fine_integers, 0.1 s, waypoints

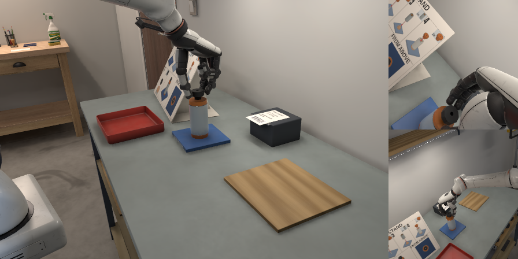R 660 -26 990, -1 -1 -100, 100 6 -1, 45, tips 21 33 177, 34 100 178, 9 100 178, -14 57 94, -30 55 85. Base. Camera 88 -764 1271, 55 73 -41, 78 -62 -6
66039,-2589,99037,-21499,-22900,248,4520,2119,3331,17657,3404,9976,17845,914,9986,17809,-1394,5741,9390,-3046,5529,8456,0,0,0

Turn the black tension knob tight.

66098,-2610,99057,-17605,-25980,-75,4566,2090,3329,17656,3405,9971,17847,914,9991,17805,-1406,5824,9303,-3010,5534,8459,47,79,0
